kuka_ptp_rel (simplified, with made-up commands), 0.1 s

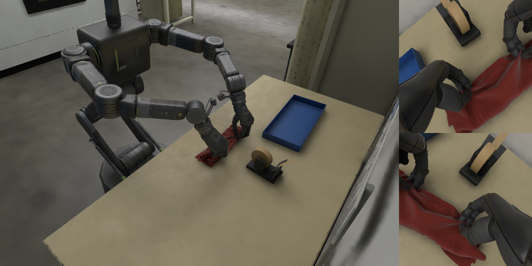R joints 91 17 -93 57 79 -56 40, 666 -60 827, -19 15 -97, 98 13 -17, 0, tips 16 43 121, 23 57 124, 6 56 123, -10 43 56, -22 42 51. L joints 89 20 -89 59 77 -57 38, 668 83 828, -19 -15 -97, -98 14 17, 0, tips 16 -44 121, 23 -57 124, 6 -57 122, -10 -42 56, -22 -42 51. Torso joints 224. Base. Camera 1105 -717 1592, -48 60 -64, 78 63 0

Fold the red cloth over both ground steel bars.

R: PTP_REL {A1 0.09, A2 0.11, A3 0.04, A4 0.23, A5 -0.04, A6 -0.11, A7 0.12}
R: SET_middle({middle_x 0.0, middle_y -0.9, middle_z 0.1})
L: PTP_REL {A1 0.07, A2 0.08, A3 0.03, A4 0.17, A5 -0.02, A6 -0.10, A7 0.09}
